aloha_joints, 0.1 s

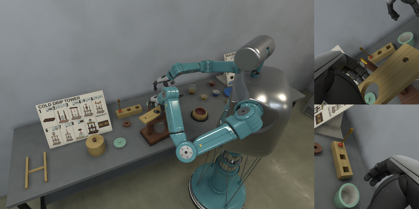R joints 69 28 -63 95 35 -87 60, 577 -135 242, 0 0 -100, 100 -8 0, 75, tips 15 2 125, 21 91 126, 4 91 125. L joints 58 34 -34 114 52 -95 22, 503 160 322, 0 0 -100, -88 47 0, 53, tips 15 -12 124, 21 -80 126, 4 -80 125. Torso joints 351. Base. Camera 223 960 1104, 25 -71 -65, -94 -35 2
[1.005, 0.591, -0.599, 1.986, 0.905, -1.660, 0.383, 0.55, 0.015, -0.012, 0.124, 0.021, -0.080, 0.126, 0.004, -0.080, 0.125, 1.197, 0.488, -1.096, 1.661, 0.605, -1.516, 1.046, 0.78, 0.015, 0.002, 0.125, 0.021, 0.091, 0.126, 0.004, 0.091, 0.125, 0.351, 0.000, 0.000, 0.000]

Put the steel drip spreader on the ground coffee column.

[1.130, 0.460, -0.653, 1.906, 0.906, -1.709, 0.391, 0.40, 0.016, -0.029, 0.122, 0.020, -0.069, 0.124, 0.004, -0.074, 0.124, 1.130, 0.615, -1.095, 1.688, 0.605, -1.418, 1.032, 0.78, 0.015, 0.002, 0.125, 0.021, 0.091, 0.126, 0.004, 0.092, 0.125, 0.352, 0.000, 0.000, 0.000]
